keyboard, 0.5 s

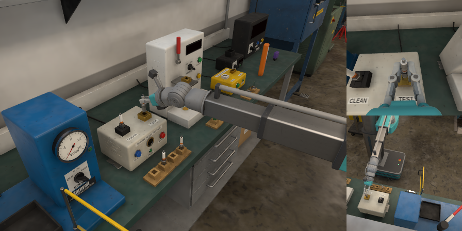R -113 514 867, -70 44 56, 62 -1 79, 10. Camera 732, 0 56 83, 100 0 0

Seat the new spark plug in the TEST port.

> f9 x10
